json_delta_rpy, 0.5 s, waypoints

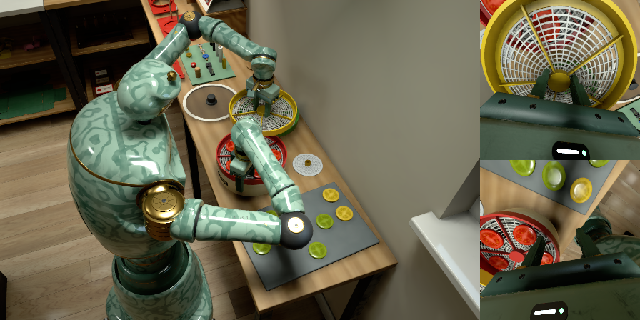R 349 -95 138, 0 2 -100, -76 -65 -1, 61. L 503 169 157, 0 1 -100, -49 87 0, 40. Base. Camera 77 -827 1107, 22 63 -75, 94 -33 0

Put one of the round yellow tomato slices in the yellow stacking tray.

{"right": {"position": {"x": -9.4, "y": -74.7, "z": -75.7}, "rotation": {"roll": -0.6, "pitch": 0.1, "yaw": 3.2}}, "left": {"position": {"x": -66.7, "y": -99.9, "z": -9.4}, "rotation": {"roll": 0.0, "pitch": 0.1, "yaw": -8.2}, "grip": 0.24}, "base": {"forward": 0.2, "left": -0.2, "turn_left": 0.0}}
